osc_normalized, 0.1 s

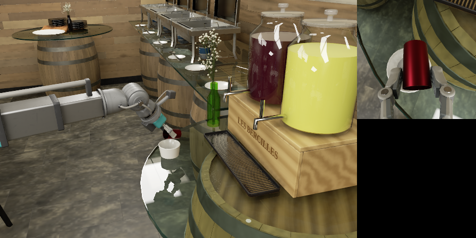R 827 210 93, 55 24 -80, 41 -91 1, 34. Camera 622 -752 574, 22 89 -40, 97 -25 -3

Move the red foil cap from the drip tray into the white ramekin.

[-0.022, 0.007, -0.009, -0.011, 0.012, 0.007, 0.05]
